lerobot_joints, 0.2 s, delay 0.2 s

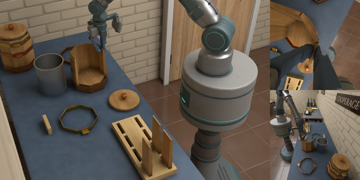R joints 32 42 96 -1 42 -141, 521 -313 183, -1 0 -100, -94 -33 1, 8. Torso joints 266. Base. Camera 607 1327 1247, -12 -77 -63, -99 16 -1
{"j1.pos": 32.4, "j2.pos": 42.0, "j3.pos": 96.4, "j4.pos": -0.6, "j5.pos": 41.7, "j6.pos": -141.5, "grip.pos": 9, "t1.pos": 265.7, "forward.pos": 0.0, "left.pos": 0.0, "turn_left.pos": 0.0}

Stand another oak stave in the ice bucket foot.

{"j1.pos": 32.5, "j2.pos": 42.1, "j3.pos": 96.3, "j4.pos": -0.6, "j5.pos": 41.7, "j6.pos": -141.6, "grip.pos": 34, "t1.pos": 265.7, "forward.pos": 0.0, "left.pos": -0.2, "turn_left.pos": 0.0}
